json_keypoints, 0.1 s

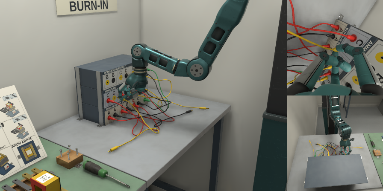R 546 107 979, 59 8 -81, 81 -7 58, 19, tips 0 30 106, 10 6 150, -10 6 150. Base. Camera -256 1079 1441, 55 -77 -34, -82 -58 -1
{"arm": {"points": [475.7, 97.5, 1075.4, 530.1, 108.0, 967.2, 561.8, 105.4, 989.9], "thumb": [0.0, 29.6, 106.0], "index": [10.4, 6.0, 150.2], "middle": [-10.4, 6.0, 150.2]}, "base": [0.0, 0.0, 0.000]}

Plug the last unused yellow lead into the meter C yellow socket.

{"arm": {"points": [480.4, 97.9, 1073.9, 532.5, 108.7, 964.5, 564.9, 106.1, 986.8], "thumb": [0.0, 29.5, 106.1], "index": [-10.6, -6.0, 134.6], "middle": [10.6, -6.0, 134.6]}, "base": [0.2, 0.0, 0.000]}
